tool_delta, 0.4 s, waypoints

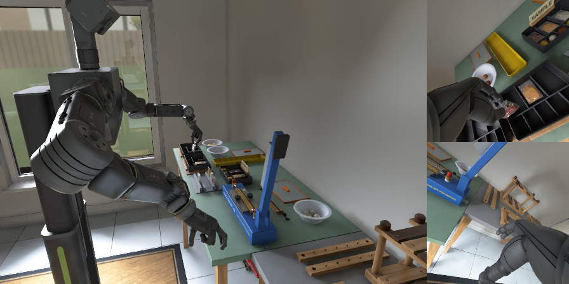R -28 510 627, 0 100 0, 100 0 -10, 74, tips 13 -4 105, 20 83 106, 6 83 105, -9 34 55, -18 33 50. L -123 522 1550, -29 95 -9, -88 -30 -35, 1, tips 13 -33 103, 20 -45 105, 5 -47 104, -8 -34 51, -18 -34 46. Base. Camera 652, -1 32 95, 100 2 0

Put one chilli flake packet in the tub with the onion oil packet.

R500500500500500500499t500500500i500500500m500500500r500500499l500500500 L500493518500499500499t500500500i500500500m500500500r500500500l501501501 B500500500
